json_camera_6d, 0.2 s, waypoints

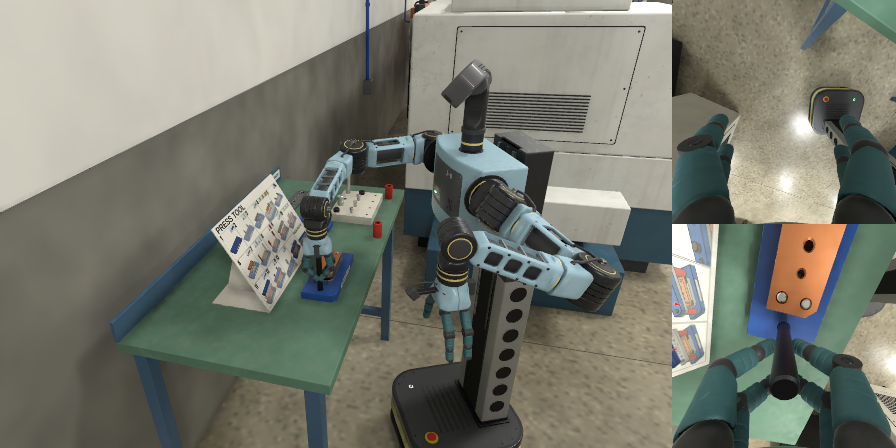R -50 150 1385, 3 88 48, 100 -4 -1, 12, tips 19 -14 130, 19 14 130, -19 6 128, -19 -5 128. L 228 223 965, 3 88 47, -17 -46 87, 112, tips 19 66 131, 19 -66 131, -19 -66 131, -19 66 131. Base. Camera 1738, -3 -88 -47
{"right": {"position": [-0.050, 0.150, 1.385], "rotation": [-0.010, -0.479, 0.878, 0.999, -0.035, -0.008], "gripper": 0.012, "thumb": [0.019, -0.014, 0.130], "index": [0.019, 0.014, 0.130], "middle": [-0.019, 0.006, 0.128], "ring": [-0.019, -0.005, 0.128]}, "left": {"position": [0.228, 0.223, 0.965], "rotation": [-0.985, 0.106, -0.138, -0.172, -0.460, 0.871], "gripper": 0.112, "thumb": [0.019, 0.066, 0.131], "index": [0.019, -0.066, 0.131], "middle": [-0.019, -0.066, 0.131], "ring": [-0.019, 0.066, 0.131]}, "base": [0.000, 0.000, 0.000]}

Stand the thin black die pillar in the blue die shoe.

{"right": {"position": [-0.050, 0.154, 1.387], "rotation": [-0.010, -0.479, 0.878, 0.999, -0.035, -0.008], "gripper": 0.000, "thumb": [0.019, 0.000, 0.124], "index": [0.019, -0.009, 0.119], "middle": [-0.019, -0.009, 0.120], "ring": [-0.019, 0.009, 0.120]}, "left": {"position": [0.228, 0.223, 0.965], "rotation": [-0.985, 0.106, -0.138, -0.172, -0.460, 0.871], "gripper": 0.112, "thumb": [0.019, 0.066, 0.131], "index": [0.019, -0.066, 0.131], "middle": [-0.019, -0.066, 0.131], "ring": [-0.019, 0.066, 0.131]}, "base": [0.000, 0.000, 0.000]}
